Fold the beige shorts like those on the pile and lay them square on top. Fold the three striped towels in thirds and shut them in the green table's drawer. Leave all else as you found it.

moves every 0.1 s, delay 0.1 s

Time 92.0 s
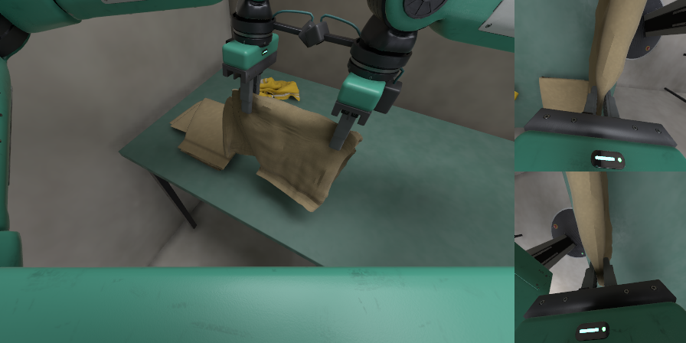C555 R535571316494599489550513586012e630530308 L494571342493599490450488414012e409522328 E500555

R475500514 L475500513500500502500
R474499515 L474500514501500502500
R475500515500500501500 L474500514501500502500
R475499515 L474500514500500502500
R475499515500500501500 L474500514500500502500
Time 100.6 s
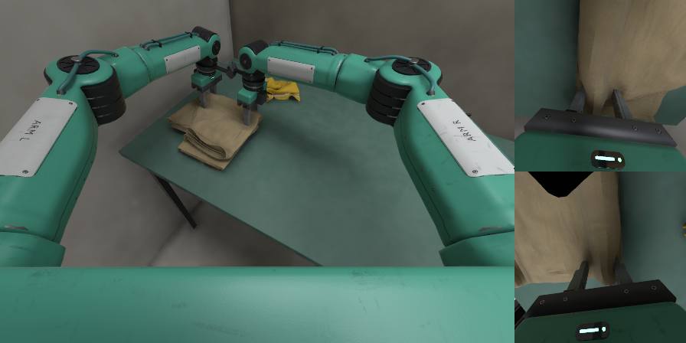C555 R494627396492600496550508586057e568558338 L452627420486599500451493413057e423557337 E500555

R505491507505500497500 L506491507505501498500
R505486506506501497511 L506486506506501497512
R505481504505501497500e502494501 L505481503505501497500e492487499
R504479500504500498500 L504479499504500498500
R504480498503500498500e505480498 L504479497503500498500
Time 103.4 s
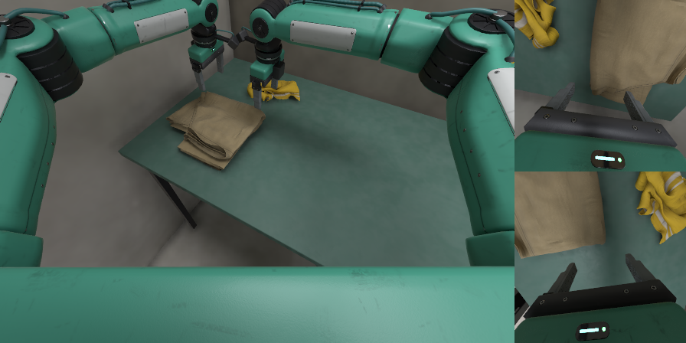C555 R507602394501599511552491585094e583540335 L460601418495599514451510413095e412541333 E500555

R514501505501510501497 L507500505502490496495
R517502507501512500500 L508500507503488495500
R518502508501514500496 L508500508503487494497
R519502509502515500500 L509500508502486493500
R519503509502515500497 L510500507503486493496
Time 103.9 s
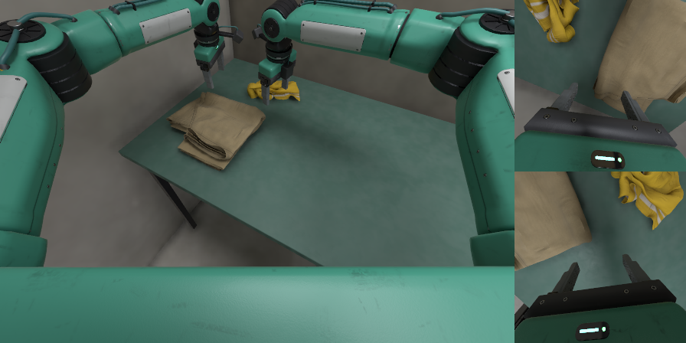C555 R515603398502599512570490571084e587540334 L464602422500599517471516406084e414543334 E500555

R518504509502515500500 L509499507503486494500
R517504510502515500496 L509499507503486494497
R516504511502515501500e503500499 L509500507503486493500
R515504511501514501497 L508501507503486493496
R515504512501514500500 L508500507502486493500
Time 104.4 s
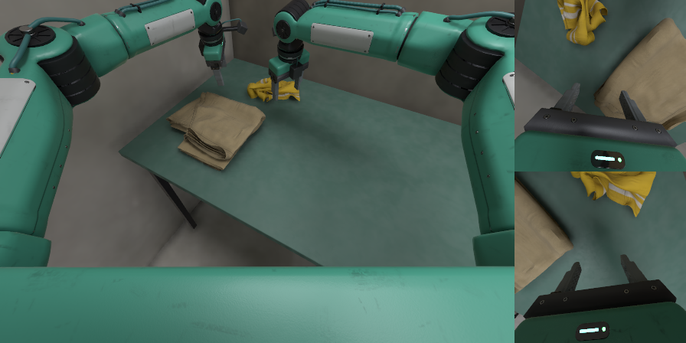C555 R525605404505599514587488549074e590541333 L469602427507597523499523403073e416545335 E500555

R514505512502515500496 L509500506502486494497e506500500
R512505513502515500500 L509500505503486494500
R511504513502515500500 L508499505503486493500
R509505514504514501500 L508500505501486492500
R509505515505514502496 L508501505500487492495
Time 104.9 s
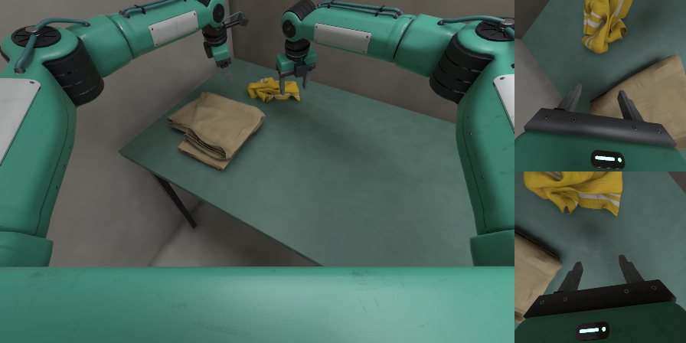C555 R531607412509598515597488523070e588542334 L473601431512595529528525407070e418545335 E500555

R510506515505514502500 L509502505500487492500
R509507515506514501500e495501501 L508502505501486492500
R508507515506514501500 L508502504501487492500
R509506515506514502496 L509502503500487492496
R510509515505514502500 L509503503500487492500
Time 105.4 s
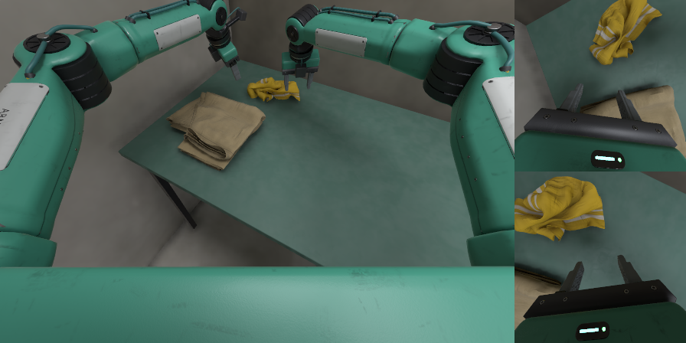C555 R536610420511597522599490495062e587544335 L478602434518592533553519418061e419548336 E500555

R510509516505514501500 L509504503500487492500e504502501
R508509516506514501500 L508504503500487491500
R508509515506514502495 L508503503500487491496
R509510515506514502500 L508505503500487492500
R508510515506514501500 L509505503501487492500
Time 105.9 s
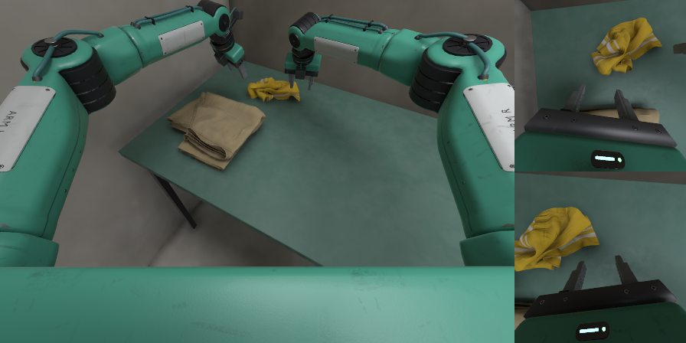C555 R541615429514595528595495469057e583548336 L482605436523589538574509434057e420550336 E500555

R507510513505512501500 L508504502501488493500
R506508512504511501500 L505503501500490494500
R505505509503508501500 L504502500500493496500
R502504505502505501500 L503502500500495497497
hold
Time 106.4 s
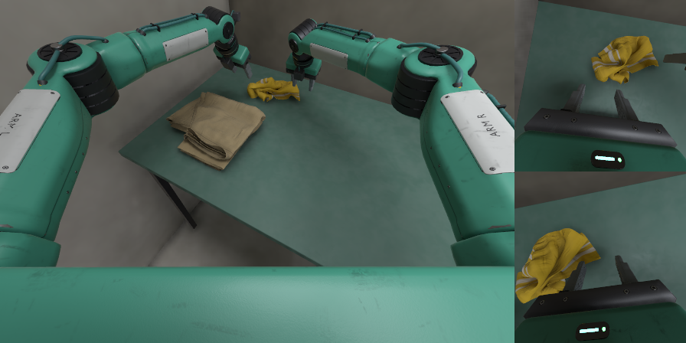C555 R544619436519593532587499451057e577553337 L486606437525587543586501448057e421552336 E500555

hold
hold
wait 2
R500502501500500500497
R499505502500500500495
R497508504
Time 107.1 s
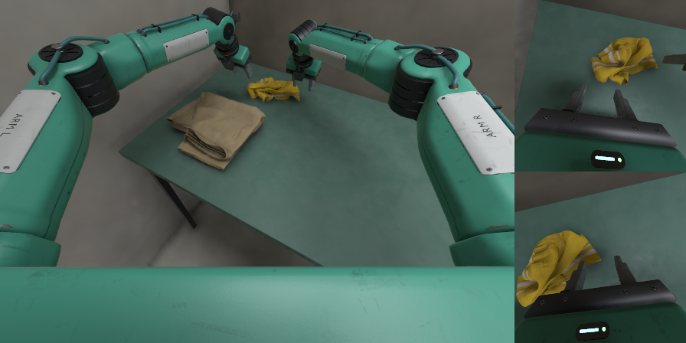C555 R544620437519593532586500450052e576554337 L486607437525587543586500450054e421552336 E500555

R496510506501500500497
R496512506
R496513505
R498513505
R498515504
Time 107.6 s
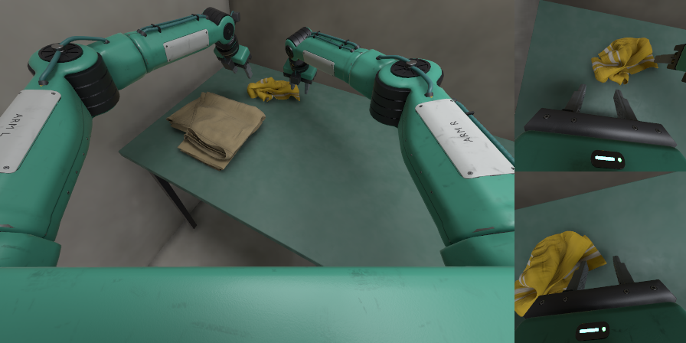C555 R542626440519593532586500450049e569559338 L486607437525587543586500450054e421552336 E500555

R498515503500500499500
R498515502500500499497
R499514501500500500500
R500512501
R500510500
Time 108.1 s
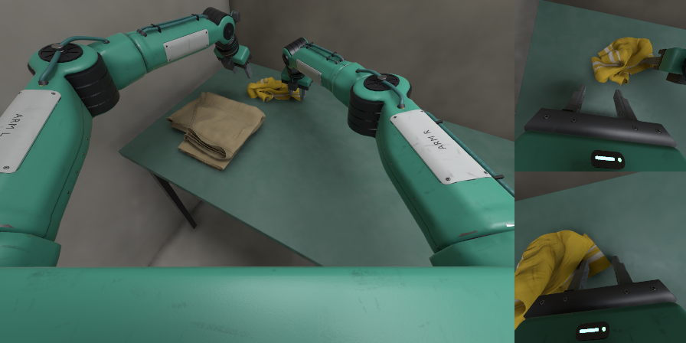C555 R542634443519593532586500450046e560566337 L486607437525587543586500450054e421552336 E500555

R500506499
R500503498
hold
hold
R500503498500500500493
R500504498500500500485
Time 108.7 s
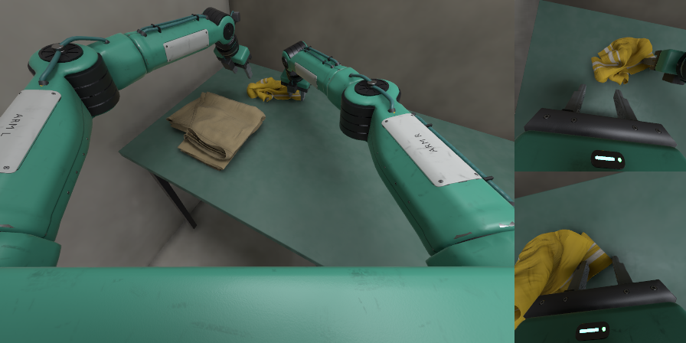C555 R542636443519593533586500450046e556568337 L486607437525587543586500450054e421552336 E500555

R500504498
R500504498
hold
R500504497499500499493
R500504497
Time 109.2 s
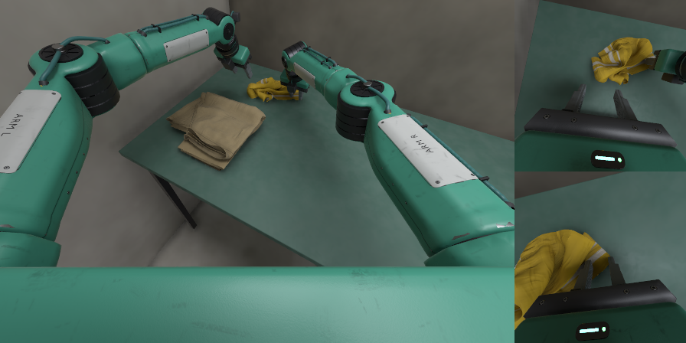C555 R541636444518593533586501450031e554569337 L486607438525587543586500450054e421552337 E500555

R500504497500500500497
R500504497500500500490
R501504497499500500495
hold
R500504497500500500492
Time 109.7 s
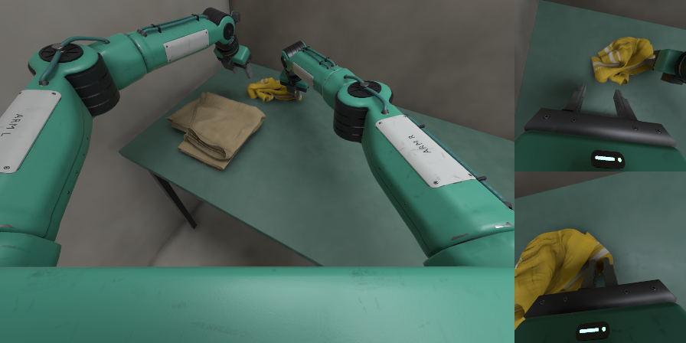C555 R541636444519593533586500450015e552569337 L486607438525587543586500449054e421552337 E500555

R499504498500500500492
R500505498499500500495e480505495
Re484505496
hold
hold
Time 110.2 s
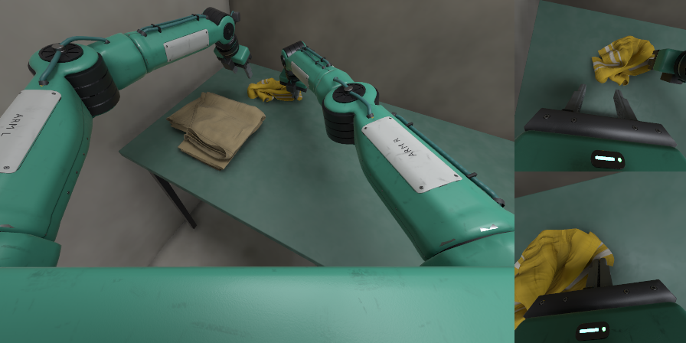C555 R541635444519593533586500450002e548570336 L486606438525587543586500449054e421552337 E500555

R501505497500500500500
R500505497
hold
hold
hold
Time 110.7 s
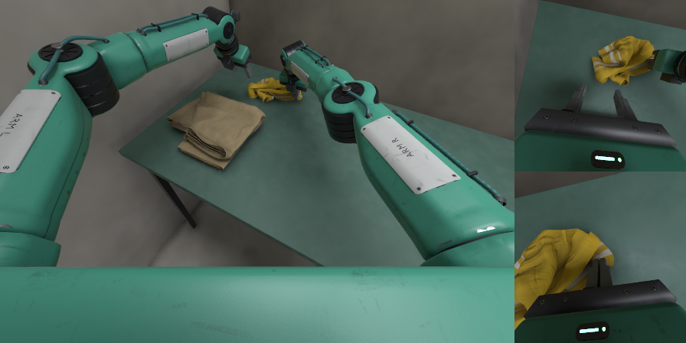C555 R540635444519593533586500450002e548569336 L486606438525587543586500449054e421552337 E500555

hold
R501501496
R502498493
R505492490
R507487487
R509485484500500500500
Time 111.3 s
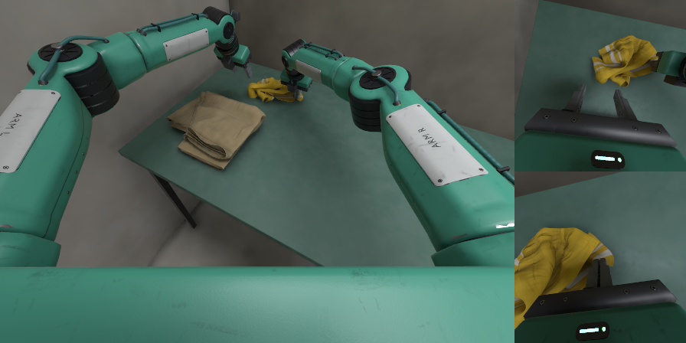C555 R542633441519593532586500450002e559562338 L486606437525587543586500449054e421552336 E500555

R510487483
R510491482
R511494481
R512496480499500501500e526484495
R513496481
